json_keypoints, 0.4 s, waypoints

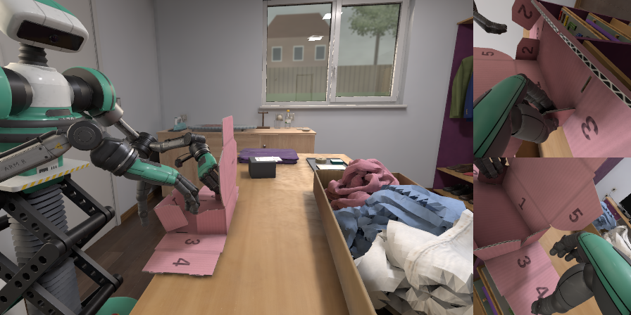R 498 -198 902, 12 7 -99, 83 54 14, 80, tips 15 -2 125, 21 90 125, 4 96 125, -12 96 122, -27 97 106. L 548 124 836, 64 1 -77, -1 100 1, 0, tips 10 -39 123, 18 -51 124, 4 -52 124, -13 -53 122, -33 -50 109. Base. Camera 709 -684 1131, -13 97 -21, 99 13 -1
{"right": {"points": [483.4, -207.3, 1020.5, 455.9, -225.5, 894.7, 539.1, -171.5, 908.6], "thumb": [15.4, -2.1, 124.7], "index": [21.1, 90.0, 125.2], "middle": [3.8, 96.1, 125.1], "ring": [-12.5, 96.1, 121.5], "little": [-27.4, 96.5, 105.8]}, "left": {"points": [471.1, 122.9, 927.6, 548.0, 134.3, 835.6, 548.2, 114.3, 835.5], "thumb": [10.3, -39.4, 122.8], "index": [17.8, -51.2, 123.9], "middle": [4.2, -52.2, 124.2], "ring": [-13.3, -52.8, 121.6], "little": [-32.6, -49.6, 108.6]}, "base": [0.0, 0.0, 0.000]}

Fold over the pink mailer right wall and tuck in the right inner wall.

{"right": {"points": [426.6, -294.3, 956.8, 437.0, -282.1, 831.1, 487.3, -229.0, 866.7], "thumb": [15.3, 6.6, 124.6], "index": [21.0, 83.7, 125.4], "middle": [4.8, 89.4, 125.4], "ring": [-12.4, 83.0, 121.6], "little": [-27.8, 84.2, 108.8]}, "left": {"points": [473.9, 123.9, 912.7, 547.1, 136.1, 817.9, 547.4, 116.1, 817.7], "thumb": [19.2, -66.7, 109.8], "index": [19.4, -38.4, 118.0], "middle": [4.7, -44.8, 120.7], "ring": [-11.9, -47.3, 119.2], "little": [-27.2, -48.9, 108.4]}}
